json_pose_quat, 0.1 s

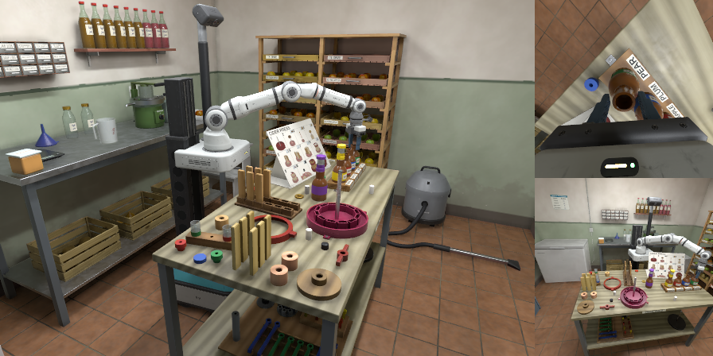R 729 326 135, 0 0 -100, 72 -69 0, 50. Base. Camera 896 -1569 647, -31 88 -35, 94 34 0
{"arm": {"position": [0.729, 0.326, 0.135], "rotation": [0.001, -0.920, -0.391, 0.001], "gripper": 0.050}, "base": [0.000, 0.000, 0.000]}

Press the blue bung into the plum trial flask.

{"arm": {"position": [0.729, 0.326, 0.139]}}
